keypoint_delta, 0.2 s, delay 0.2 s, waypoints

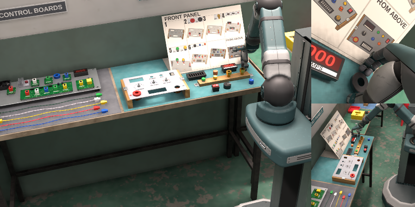R 385 1097 1933, 0 100 0, 3 0 100, 50, tips 15 14 125, 22 80 125, 4 79 125. Base. Camera 1117, -4 56 83, 100 6 0

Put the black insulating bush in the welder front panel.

R500500499500499512501499490t500506500i500495500m500495500 B500500500
